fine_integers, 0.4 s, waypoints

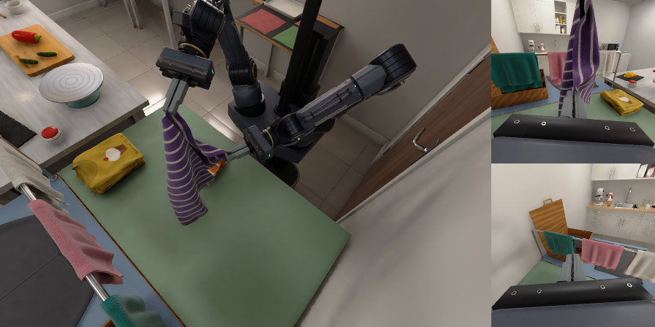R 591 33 1373, 86 37 -35, 41 -91 5, 2. L 488 111 1149, 92 -37 -13, -38 -92 -7, 2. Base. Camera 773 366 1747, -43 -29 -86, -65 75 7
59071,3253,137273,-23696,-5458,-16558,216,48802,11120,114911,21602,-4947,19298,199,0,0,0

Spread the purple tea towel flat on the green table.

59599,2651,136112,-23116,-2441,-14809,0,49042,14805,116746,21879,-6542,18935,396,-7,-15,-2
